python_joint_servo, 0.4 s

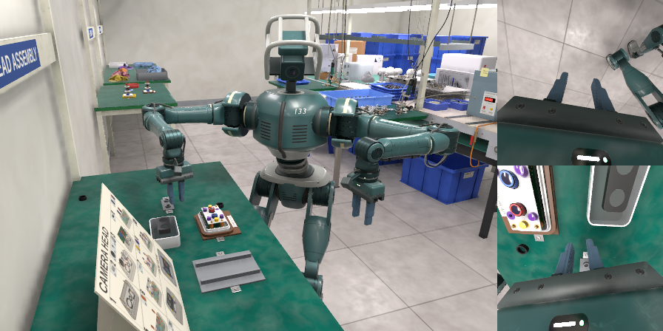R joints 93 60 -94 108 -89 88 -5, 438 -275 881, 0 0 -100, 80 -59 0, 24. L joints 90 73 -88 120 -89 93 0, 378 318 897, -1 1 -100, -73 -69 0, 45. Torso joints 316. Base. Camera 1410 350 1434, -87 -33 -36, -35 94 0
right.servo_j([1.626, 1.040, -1.645, 1.884, -1.548, 1.537, -0.092])
right.gripper.move(0.024)
left.servo_j([1.577, 1.277, -1.530, 2.089, -1.548, 1.624, 0.001])
left.gripper.move(0.045)
torso.move(0.316)
base.move(0.000, 0.000, 0.000)

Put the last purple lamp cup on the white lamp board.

right.servo_j([1.585, 1.168, -1.636, 1.701, -1.568, 1.522, -0.053])
left.servo_j([1.577, 1.276, -1.530, 2.089, -1.550, 1.624, 0.002])
